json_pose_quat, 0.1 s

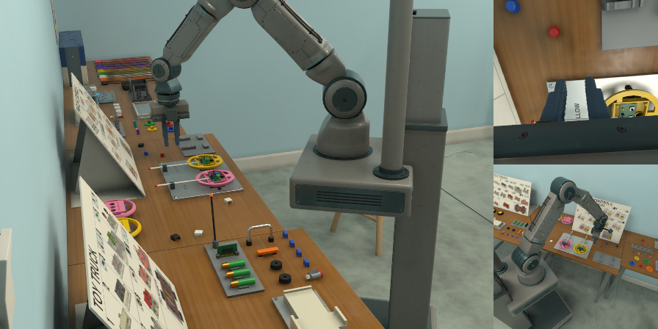R 575 -21 67, 0 1 -100, -86 -51 0, 22. Base. Camera -95 1601 674, 24 -90 -37, -97 -25 -3
{"arm": {"position": [0.575, -0.021, 0.067], "rotation": [0.002, -0.869, 0.495, 0.002], "gripper": 0.022}, "base": [0.000, 0.000, 0.000]}

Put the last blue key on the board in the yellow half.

{"arm": {"position": [0.629, -0.042, 0.065], "rotation": [0.003, -0.869, 0.495, 0.000]}}
